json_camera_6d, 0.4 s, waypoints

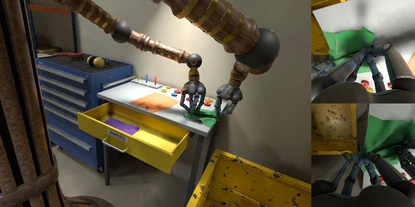R 357 61 1021, -21 86 47, -27 -51 82, 0, tips 0 -10 179, 8 0 180, 0 10 180, -12 3 178. L 219 45 1065, 6 95 30, -99 8 -6, 7, tips 0 20 171, 5 9 181, -3 -7 179, -16 3 180. Base. Camera 1342, 8 -91 -41
{"right": {"position": [0.357, 0.061, 1.021], "rotation": [-0.940, -0.050, -0.336, -0.266, -0.509, 0.819], "gripper": 0.000, "thumb": [0.000, -0.010, 0.179], "index": [0.008, 0.000, 0.180], "middle": [0.000, 0.010, 0.180], "ring": [-0.012, 0.003, 0.178]}, "left": {"position": [0.219, 0.045, 1.065], "rotation": [0.085, 0.299, -0.950, -0.995, 0.080, -0.064], "gripper": 0.007, "thumb": [0.000, 0.020, 0.171], "index": [0.005, 0.009, 0.181], "middle": [-0.003, -0.007, 0.179], "ring": [-0.016, 0.003, 0.180]}, "base": [0.000, 0.000, 0.000]}

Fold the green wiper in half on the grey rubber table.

{"right": {"position": [0.358, 0.061, 1.022], "rotation": [-0.940, -0.051, -0.336, -0.266, -0.508, 0.819], "gripper": 0.000, "thumb": [0.000, 0.017, 0.161], "index": [-0.030, 0.000, 0.149], "middle": [0.000, -0.029, 0.149], "ring": [0.021, 0.000, 0.153]}, "left": {"position": [0.216, 0.048, 1.069], "rotation": [0.087, 0.302, -0.949, -0.995, 0.073, -0.068], "gripper": 0.000, "thumb": [0.000, 0.015, 0.168], "index": [-0.039, 0.000, 0.149], "middle": [0.000, 0.034, 0.153], "ring": [0.025, 0.000, 0.151]}, "base": [0.000, 0.000, 0.001]}
